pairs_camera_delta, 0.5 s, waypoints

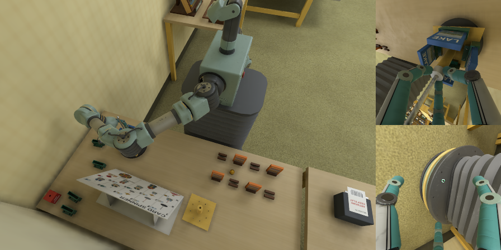R 384 -88 1722, -4 88 47, -69 32 -65, 142, tips 0 -82 147, 71 41 147, -71 41 147. L -341 42 1069, 50 38 78, -84 41 34, 23, tips 0 18 146, 18 -11 147, -17 -9 146. Base. Camera 1820, -1 -53 -85

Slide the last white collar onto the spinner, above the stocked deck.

R: position x=+0 y=+0 z=+1 middle middle_x=+0 middle_y=+0 middle_z=+0 | L: position x=+1 y=+2 z=+3 rotation rx=+0.0 ry=-0.1 rz=+0.0 grip=-15 thumb thumb_x=+0 thumb_y=-4 thumb_z=-1 index index_x=-6 index_y=+5 index_z=-2 middle middle_x=+6 middle_y=+3 middle_z=-2 | base forward=+0 left=+0 turn_left=-0.1
